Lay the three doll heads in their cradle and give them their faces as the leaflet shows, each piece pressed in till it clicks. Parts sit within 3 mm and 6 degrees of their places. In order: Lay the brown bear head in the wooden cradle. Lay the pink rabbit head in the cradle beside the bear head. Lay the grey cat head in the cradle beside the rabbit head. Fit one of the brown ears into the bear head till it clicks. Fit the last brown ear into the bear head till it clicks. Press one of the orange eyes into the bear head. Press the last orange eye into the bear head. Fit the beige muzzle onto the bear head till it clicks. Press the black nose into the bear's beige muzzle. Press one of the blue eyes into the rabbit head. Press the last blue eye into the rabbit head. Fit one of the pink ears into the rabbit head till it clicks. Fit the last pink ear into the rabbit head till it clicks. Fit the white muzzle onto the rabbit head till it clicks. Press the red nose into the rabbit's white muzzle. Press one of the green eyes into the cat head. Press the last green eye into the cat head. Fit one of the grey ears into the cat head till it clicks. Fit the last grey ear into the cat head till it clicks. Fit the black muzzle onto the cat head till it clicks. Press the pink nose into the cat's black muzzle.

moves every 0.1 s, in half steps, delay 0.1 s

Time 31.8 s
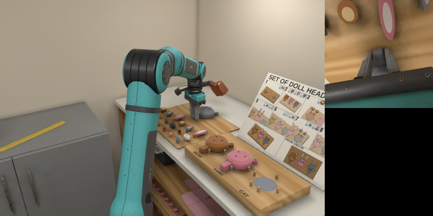C524 R537659578500600500454500589022

R497498497501500498493
hold
R498496499500500500493
R498492499500500500504
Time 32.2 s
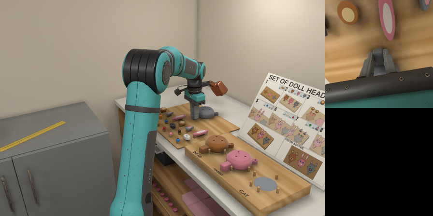C524 R537659578500600500454500589021

R500486497
R500476497
R500466497
R502460486
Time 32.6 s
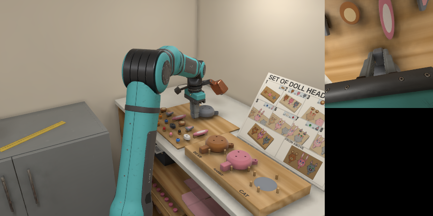C524 R537656578500600500454500589021

R504458464
R512460434
R519464405
R521468386
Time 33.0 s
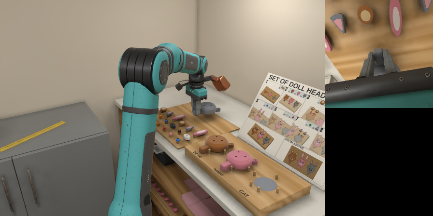C524 R539650568500600500454500589021

R522470376
R522470376
R523470375
R523470375
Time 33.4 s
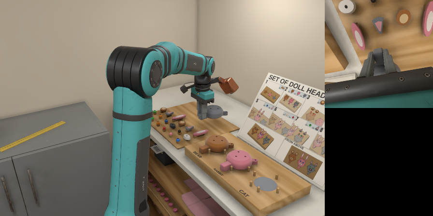C524 R543645546500600500454500589021

R523470375
R523470375
R523472375
R523478375
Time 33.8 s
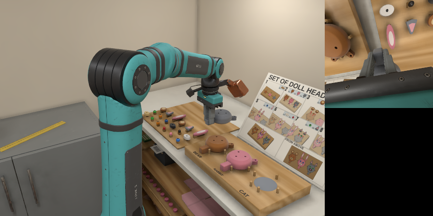C524 R548640524500600501454500589021

R525486373
R525492373
R525494373
R523496372
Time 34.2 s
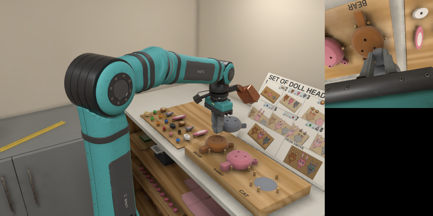C524 R552638501500600501454499589021

R523498372
R525498373
R525498373
R526498372
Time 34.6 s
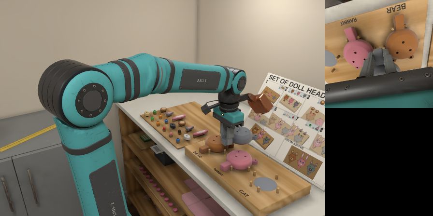C524 R557638478500600501454499589021

R526498372
R525496373
R525498373
R523502375
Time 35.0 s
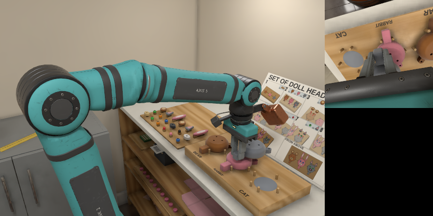C524 R561638456500600501454499589021

R523508382
R518516402
R512522434
R507520464
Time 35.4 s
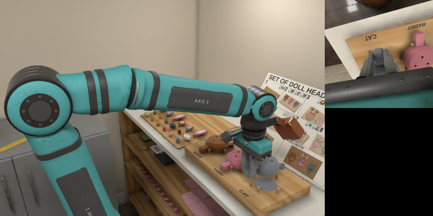C524 R564641438500600501454499589021

hold
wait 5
R499498502
hold
hold
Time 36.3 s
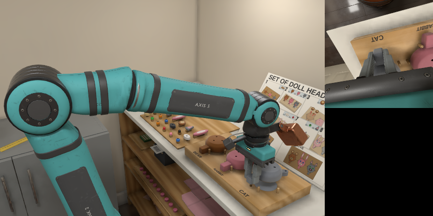C524 R565643436500600500454500589021

hold
R498506499
R498516499
R498524499
R500528500
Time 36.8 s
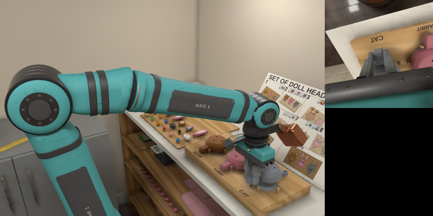C524 R565645436500600500454500589021

R500528500
R497526500
R497518500
R498510499
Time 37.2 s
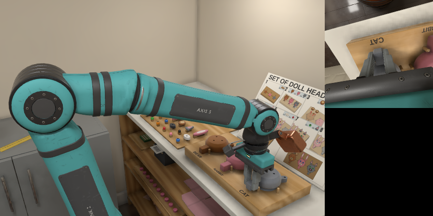C524 R565650436500600500454500589021

hold
R498500499
hold
hold
R497498500500500500510
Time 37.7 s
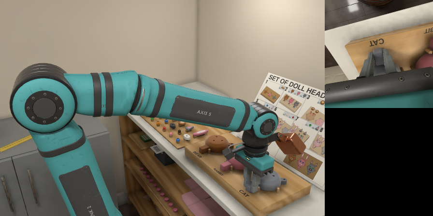C524 R565651436500600500454500589021

R497498500500500500509
hold
hold
R498492499
R498478499
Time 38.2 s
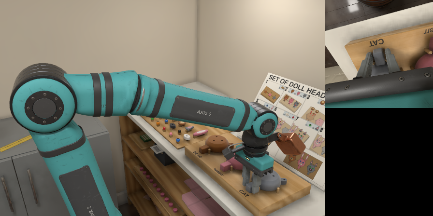C524 R565651436500600500454500589030

R498460499
R500442500
R494442516
R485456542
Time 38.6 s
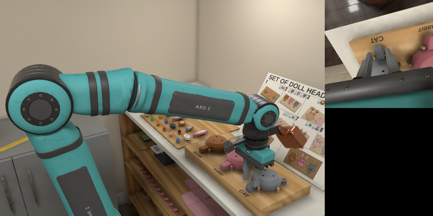C524 R565643437500600500454500589030

R473474574500500500514
R463488598
R459496612
R456500618
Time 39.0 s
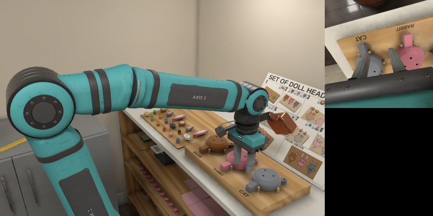C524 R559639452501600499454501589044

R456500621
R456500621
R456500621
R456500621
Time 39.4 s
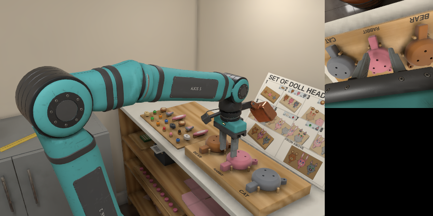C524 R552640474501600499454501589044

R456500621
R456502621
R456500621
R456502621
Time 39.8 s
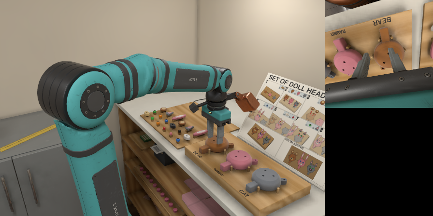C524 R544640496501600499454501589044

R456502621
R458506619
R458510619
R458516617
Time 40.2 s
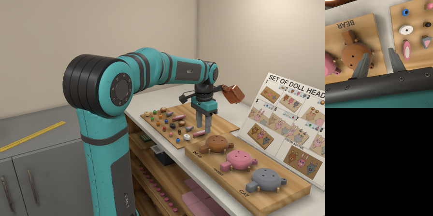C524 R537641518501600499454501589044

R458522617
R458524617
R459524618
R459524618
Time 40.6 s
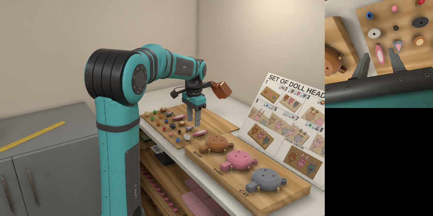C524 R530645540501600499454501589044

R459524615
R461524609
R468524589
R479524561
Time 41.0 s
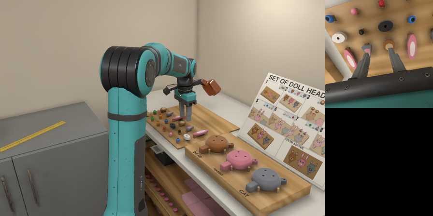C524 R523650560501600499454501589044

R488518532
R494508513
hold
hold
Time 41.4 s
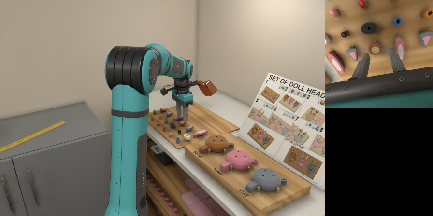C524 R521653564500600500454500589044

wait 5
R501500493
R500504487
R502514486
R500522487
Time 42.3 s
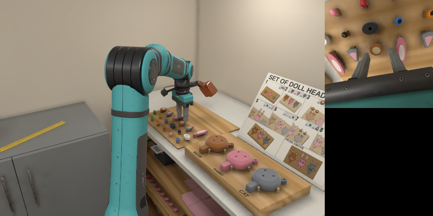C524 R522654563500600500454500589044

R501522490500498500500
R500516494
R500508497
hold
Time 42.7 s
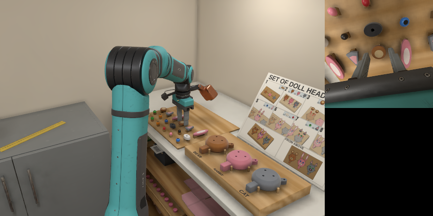C524 R522658562500600500453500588044

hold
hold
R498496499500500500493
hold
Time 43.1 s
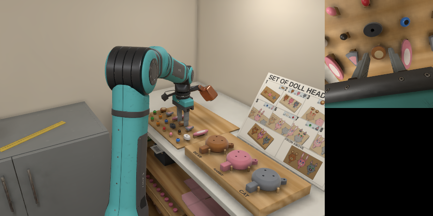C524 R522658562500600500453500588037

R498496499500500500493
hold
R500498497500500500493
hold
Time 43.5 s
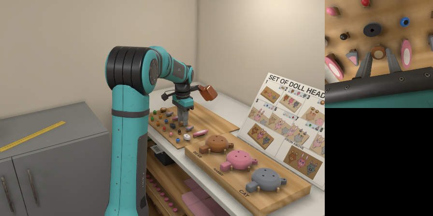C524 R522658562500600500453500588032

R500496497500500500493
R498486499500500500504
R497474497
R497460497
R502452494
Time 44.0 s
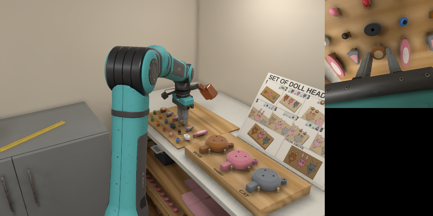C524 R522655562500600500453500588033

R518452473
R536456449
R557462422
R568470406
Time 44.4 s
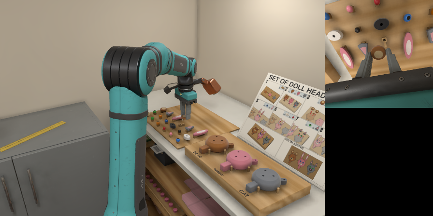C524 R527647554500600500453500588033

R575474395
R576474394
R576474394
R577474395
